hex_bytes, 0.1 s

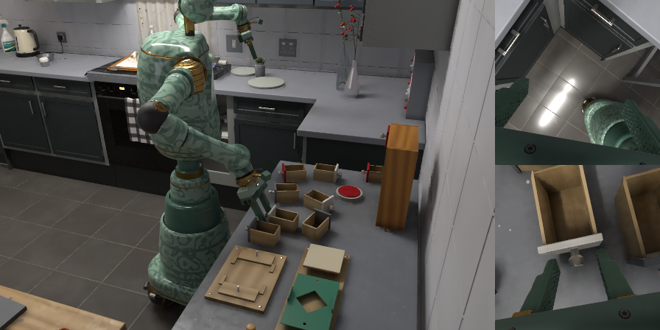R 44 777 1152, 42 89 -20, -42 0 -91, 44. L 23 480 2138, 34 94 1, 6 -1 -100, 110. Base. Camera 807, -1 46 89, 100 2 0

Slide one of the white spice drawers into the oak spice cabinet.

7FF80080B7FA81C7FEF5D800800800800800800000800800800
